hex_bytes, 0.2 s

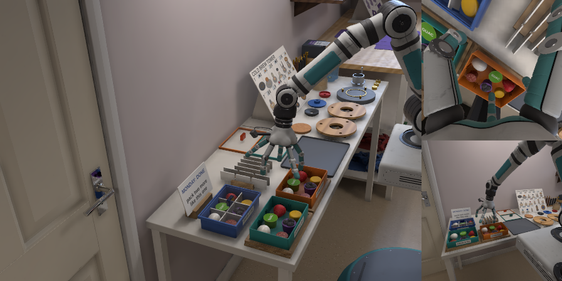R 184 872 1429, -12 98 -15, 73 19 66, 141, tips 0 -77 147, 113 -37 129, 47 64 147, -47 65 147, -109 -35 133. Base. Camera 988, -3 47 88, 100 6 0

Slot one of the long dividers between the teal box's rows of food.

A9B73A84F6ED81960E33C80081D8018008008007D27BC80182E7B4802800800800800800800
